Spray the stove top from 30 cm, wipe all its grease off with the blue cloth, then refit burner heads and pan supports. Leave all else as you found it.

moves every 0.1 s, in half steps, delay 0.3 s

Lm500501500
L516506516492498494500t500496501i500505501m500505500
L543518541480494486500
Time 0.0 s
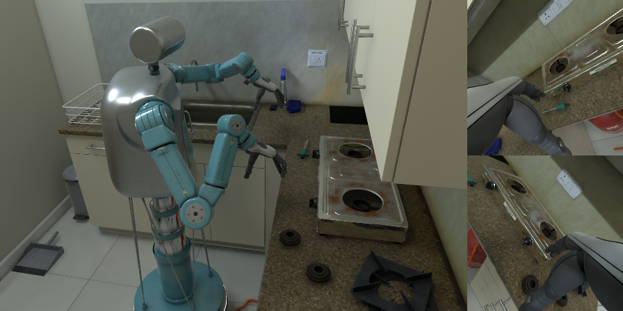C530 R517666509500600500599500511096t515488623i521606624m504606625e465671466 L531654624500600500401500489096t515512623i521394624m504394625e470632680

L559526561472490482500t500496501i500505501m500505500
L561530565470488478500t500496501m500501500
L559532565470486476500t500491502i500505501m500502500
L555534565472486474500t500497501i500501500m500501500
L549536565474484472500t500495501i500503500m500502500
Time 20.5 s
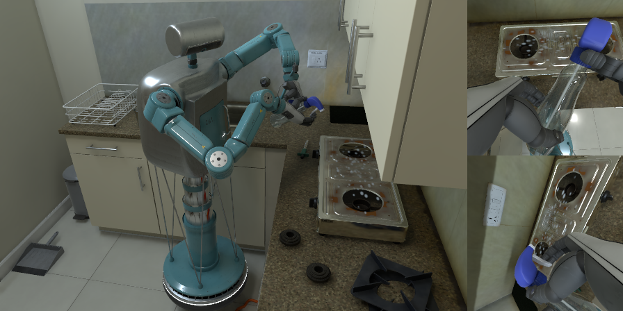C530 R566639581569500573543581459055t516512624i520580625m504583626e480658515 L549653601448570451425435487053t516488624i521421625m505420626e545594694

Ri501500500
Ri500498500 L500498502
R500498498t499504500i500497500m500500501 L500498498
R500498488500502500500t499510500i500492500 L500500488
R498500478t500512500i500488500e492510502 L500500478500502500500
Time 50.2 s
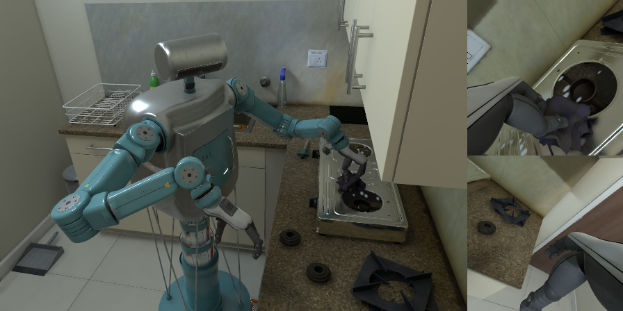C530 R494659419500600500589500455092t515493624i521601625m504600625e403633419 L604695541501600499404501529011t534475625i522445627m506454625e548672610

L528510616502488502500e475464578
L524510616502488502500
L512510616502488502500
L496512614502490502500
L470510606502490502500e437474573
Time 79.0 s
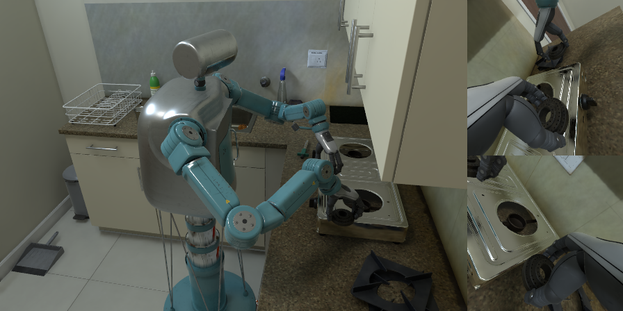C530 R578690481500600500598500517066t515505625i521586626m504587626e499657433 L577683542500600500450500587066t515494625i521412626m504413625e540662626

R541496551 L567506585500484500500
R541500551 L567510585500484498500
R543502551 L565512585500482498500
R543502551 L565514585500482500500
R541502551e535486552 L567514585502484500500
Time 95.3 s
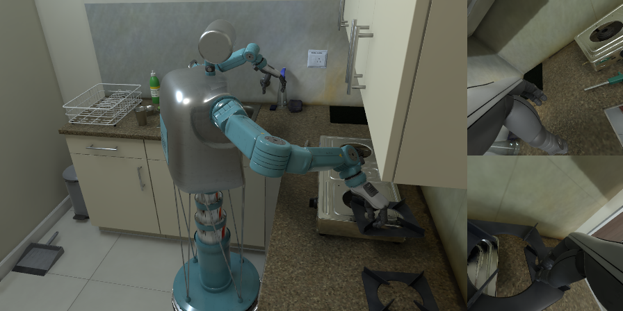C530 R600688473512599502563494422000t515541625i521552626m505553624e517619456 L543660690500600500401500484080t515501625i521406625m504406625e459641716

R532480606502462498500
R532484604500462500500e546546529
R532488604500464500500
R532490606502464498500
R532494608502464500500
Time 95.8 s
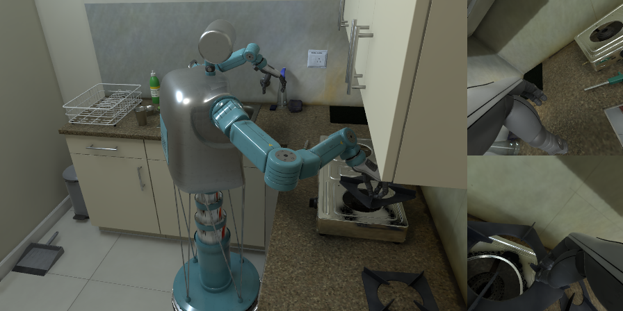C530 R607683498511599506583494444000t515540625i522551626m505553624e526632460 L543660690500600500401500484080t515501625i521406625m504406625e459641716

R532494608502462500500
R532496606502462500500t506533483
R532498606502464498500
R532500608502464498500
R532504606502464500500
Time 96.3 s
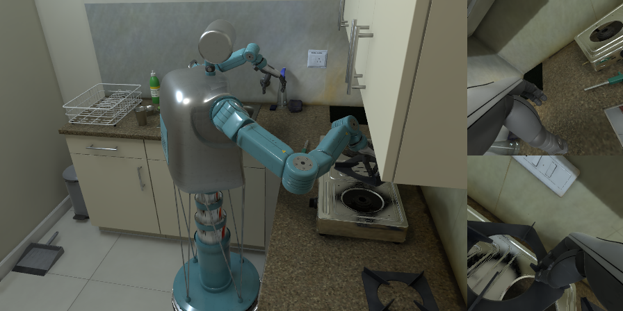C530 R616681529507599509597495478000t515540625i522551626m505553624e540644473 L543660690500600501401500484080t515501625i521406625m504406625e459641716

R532506606502464500500e543510565
R532506606502462500500
R532506606502462498500
R532506606502464498500
R530506606502464500500
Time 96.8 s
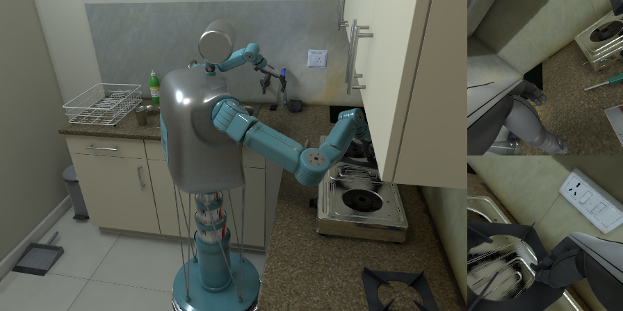C530 R624682557504599511599495511000t515540625i522551626m505553624e552650490 L543660690500600501401500484080t515501625i521406625m504406625e459641716

R532504608502464500500t507533482m500493497
R529510602502466500500
R523526580502472500500
R515540552502482500500
R508532524502492500500
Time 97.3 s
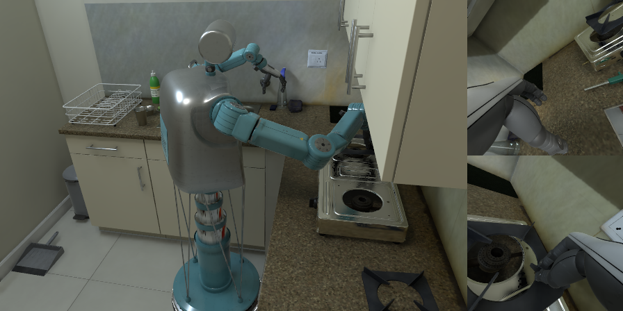C530 R631684582500599512591495541000t515540625i522551626m505554624e561650513 L543660690500600501401500484080t515501625i521406625m504406625e459641716

hold
hold
R498498498502500500500
hold
hold
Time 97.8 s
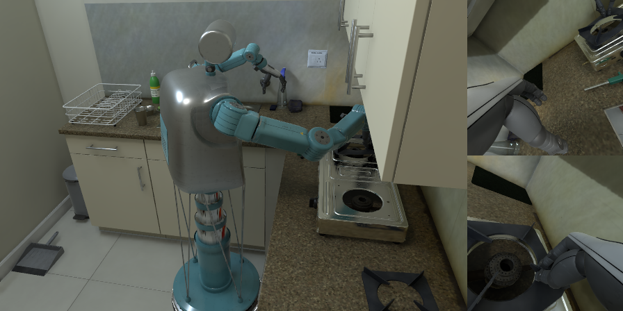C530 R635690595499599512584495554000t515540624i522551626m505553624e563650526 L543660690500600500401500484080t515501625i521406625m504406625e459641716

R500498500
hold
R502502500502506502500
R504506498504512504500
R506512498504514506500t508534483
R504516498504512504500
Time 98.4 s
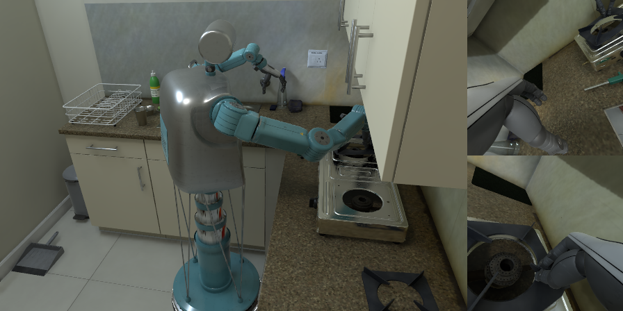C530 R635690595499599513584494554000t515540624i522551626m505553624e563650526 L543660690500600500401500484080t515501625i521406625m504406625e459641716

R502520500502508504500
R500520500502506502500
R500518500
R500516500
R500512500
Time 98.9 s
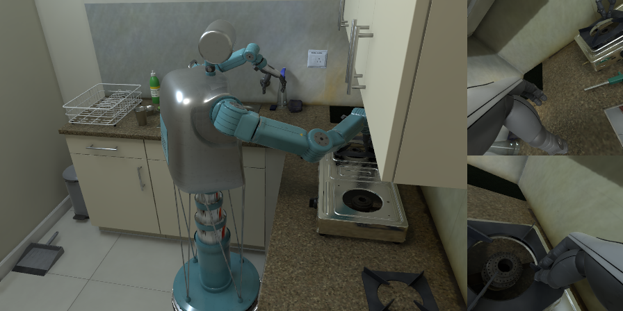C530 R636694595497599515589496545000t515540625i522551626m505553624e562652527 L543660690500600500401500484080t515501625i521406625m504406625e459641716

R500510500
Rt508534482m500494498
hold
hold
Rt504518493i498488495m500497499
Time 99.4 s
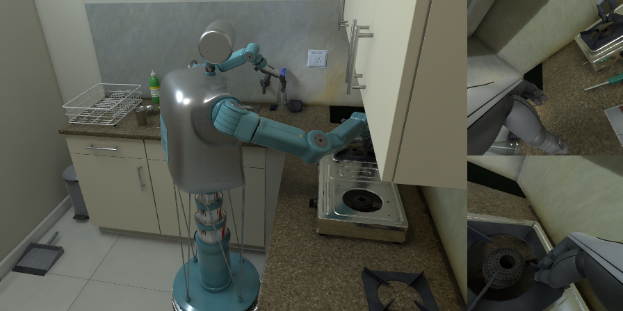C530 R636698595497599515590496544000t516540625i522551626m505553624e562653528 L543660690500600500401500484080t515501625i521406625m504406625e459641716

Rt500501500i500501500m500499500
Rt500499500m500501500
Rt500499500i501501500m500502500
R500502498t500499499i500501500m500502499
Rt500498499i500502500m500503500
R500502500t500492499i500510499m500509500
Rt500486499i500517500m500514501
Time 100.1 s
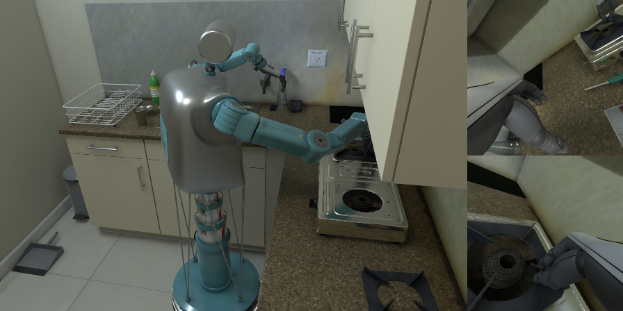C530 R636698595497599516590496544001t515538625i522553626m505555625e562653528 L543660690500600500401500484080t515501625i521406625m504406625e459641716

Rt500481500i499516500m500517501
Rt500483500i499509500m500515501
Rt500488499m499512500
hold
Rt500501500m500501500
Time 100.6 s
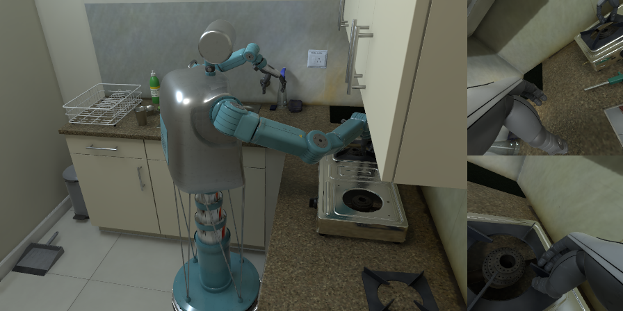C530 R636698595497599516590496544028t515525624i522568626m505569625e561653528 L543660690500600500401500484080t515501625i521406625m504406625e459641716

Rt500505502m500497501
R500500500m500496501
R500498500t500505501m500495500
R500494500t500505500m500495500
R500484500t500505499i500497499m500498499
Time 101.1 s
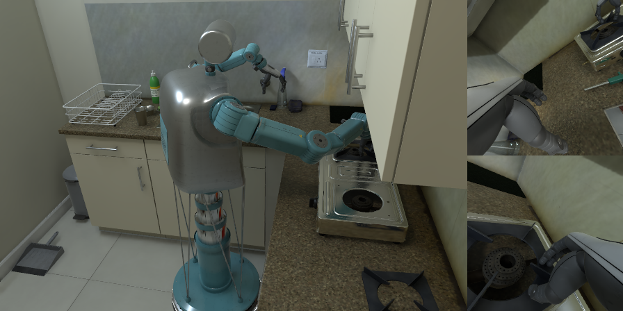C530 R636698595497599516590496544045t515515623i521571626m504579625e562653528 L543660690500600500401500484080t515501625i521406625m504406625e459641716

R500470500t501510498i500494498m500497499
R500456500t500501500i500501500m500498500e508476494
R498446492498502500500e510472484
R496438476498506500500
R489452448498512502500
